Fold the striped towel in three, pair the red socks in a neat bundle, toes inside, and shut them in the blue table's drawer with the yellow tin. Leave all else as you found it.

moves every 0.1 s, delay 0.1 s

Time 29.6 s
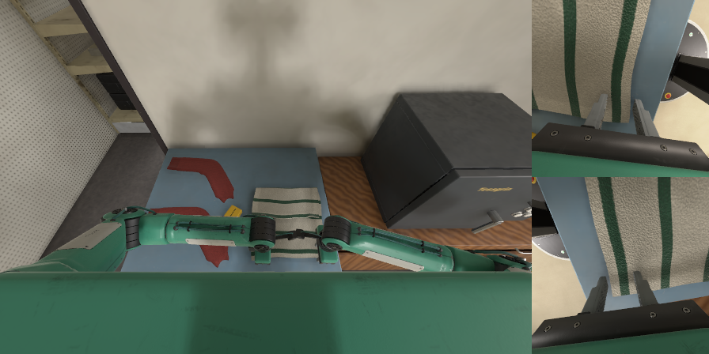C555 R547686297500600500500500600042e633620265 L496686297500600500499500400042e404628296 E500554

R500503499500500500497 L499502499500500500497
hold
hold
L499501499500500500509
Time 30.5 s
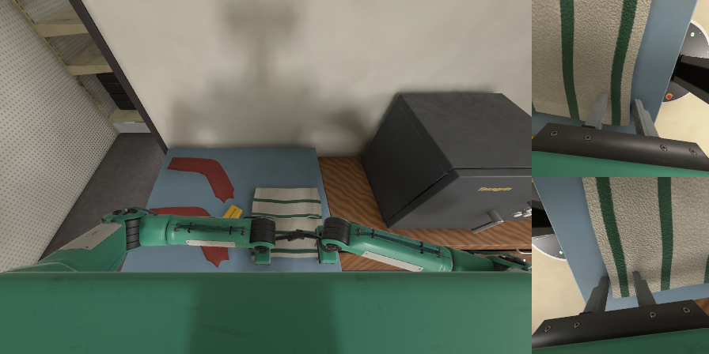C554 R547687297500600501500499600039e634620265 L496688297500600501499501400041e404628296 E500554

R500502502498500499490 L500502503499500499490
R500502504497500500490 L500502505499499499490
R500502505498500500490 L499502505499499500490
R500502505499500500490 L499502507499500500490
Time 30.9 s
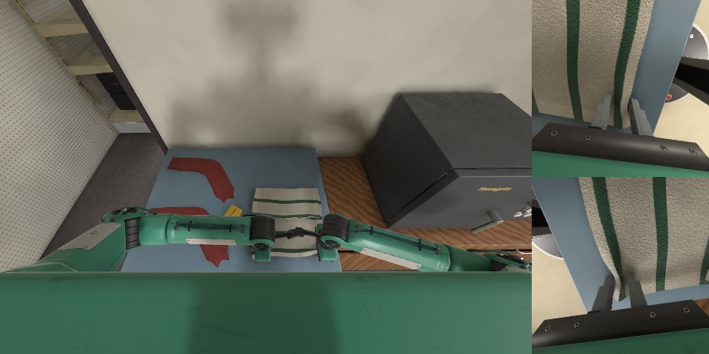C554 R547687299500600500500500600018e633621267 L496688299501600500500500400021e404628296 E500554

R500501506500500500491 L499502506499500500490
R500501505500500500494 L499502505500500500491
L499501502500500500495
L499501501500500500495
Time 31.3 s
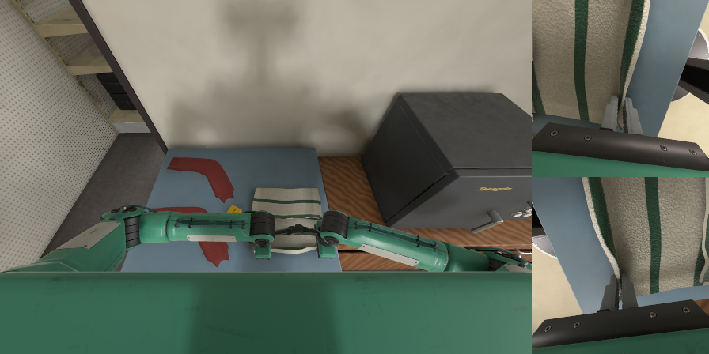C554 R547687301500600499500501600006e632621268 L496688301501600499500499400010e404628297 E500554

hold
hold
R501502500500500499490
hold
hold
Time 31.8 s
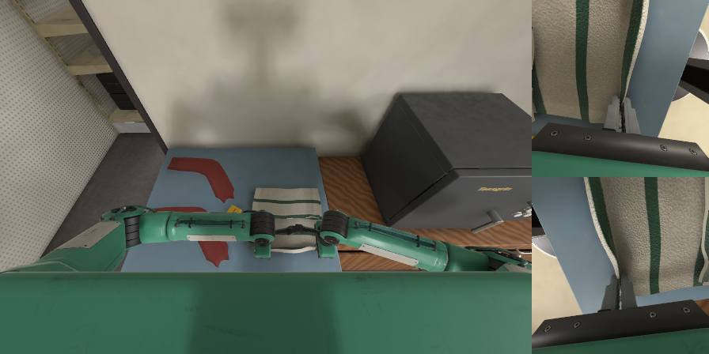C554 R547687301500600499500501600004e632621268 L496688302501600499499499400005e404627297 E500554

hold
R500496501 L499496501
R500489503 L498489503
R500479508 L499479508500500501490
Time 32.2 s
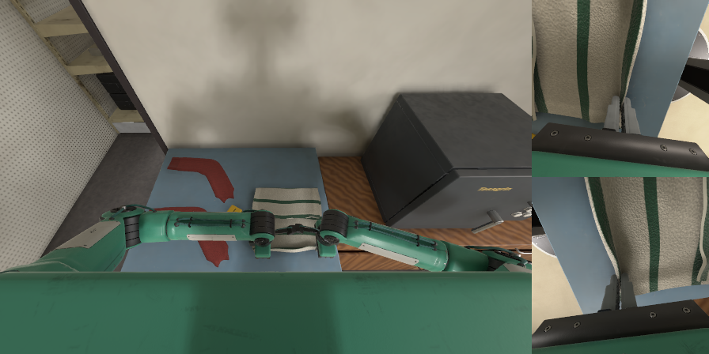C554 R547686301501600499500501600004e632620268 L496686302501600499500499400005e404627297 E500554

R500472512 L499472512
R500469520 L500470520
R500470527500501500500 L500471527
R500474535 L500475535
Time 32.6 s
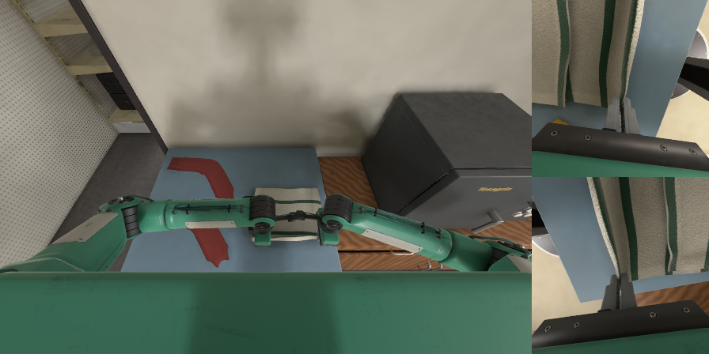C554 R547674309501600499500501600004e632618273 L496675309500600499500499400005e404623302 E500554

R500479541 L500479541
R500485545 L500485545
R501491547 L500492547
R501498546 L500500547
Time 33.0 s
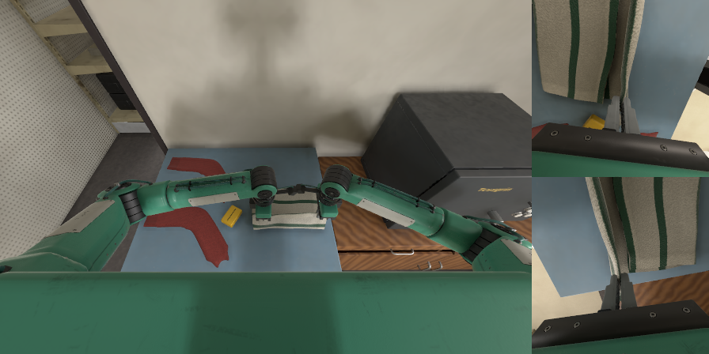C555 R547666328501600499501501600004e629615282 L496667328500600499500499400005e406616308 E500554

R500506545 L500507545
R500514541 L501514541
R500520535 L500520534
R501525526 L500525526
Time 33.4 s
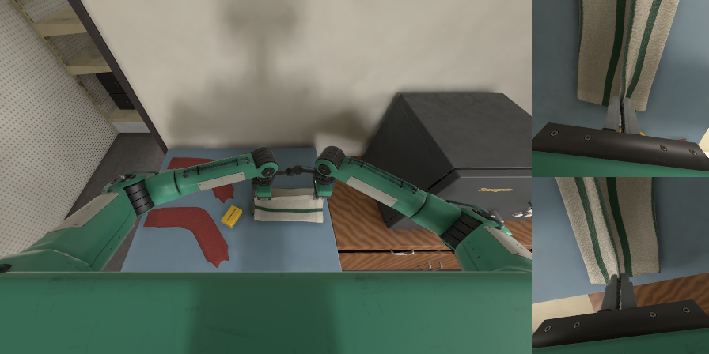C555 R547671347501600499501501600004e622615291 L496671347500600499500499400005e410613312 E500554

R501526517 L500527517
R500522509 L500522509
R500514504 L500515504
R499506500 L499507501
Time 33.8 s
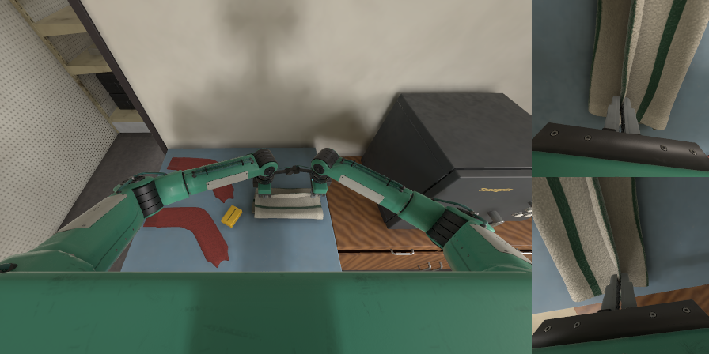C555 R547681354500600499501501600004e617618293 L496681354500600499500499400005e415615312 E500554

hold
hold
hold
R500499501500500500510 L500499500500500500510
R500499503500500500535 L500499502500500500534
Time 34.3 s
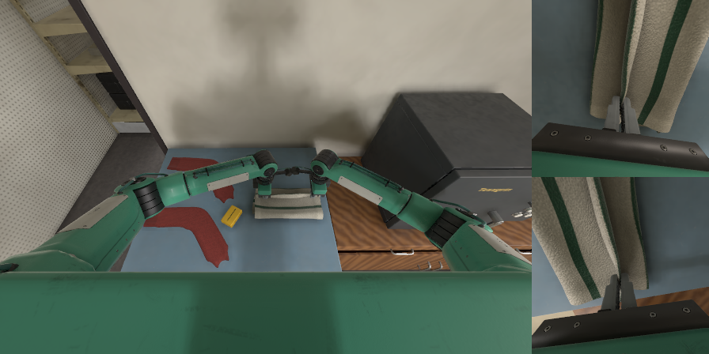C555 R547682354501600499501501600004e616618293 L496683355500600500500500400005e415615312 E500554

R499497505 L500497504
R499494506500500500516 L499495506500500499518
R500486508 L499487509e502491507
R498478510500501500500 L498479511500500500500e501487510
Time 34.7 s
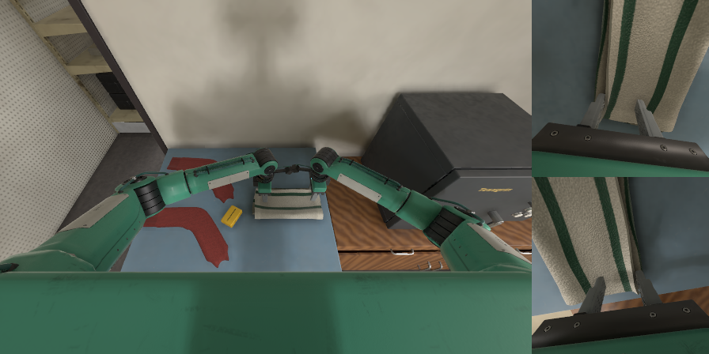C555 R547681356500600499501501600050e615618294 L496682357500600499500499400051e416614313 E500554

R490475510500506500500 L492475515
R480477508501513499492 L482477519501500500494
R462487503502523499500 L466485525502501500500
R445496499503533498493 L453495529503502500495
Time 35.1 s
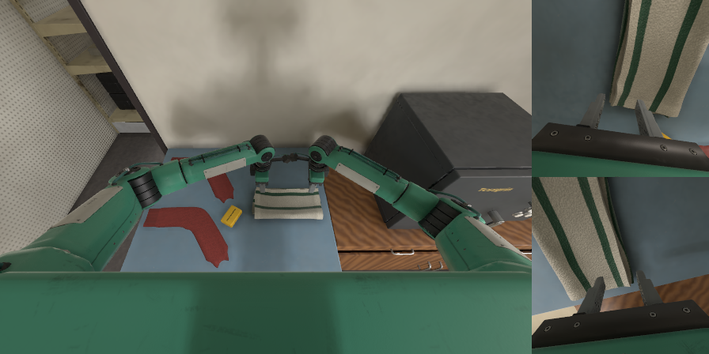C555 R543672361501600500510500599043e612616299 L493672364500600500500500400045e413608316 E500554

R438502497504538498500 L446501532503502500500
R437504497504539498495 L445502532503502500496
R440504496504538498500 L445502533503502499500
R447502496504534498500 L447502532503502499496
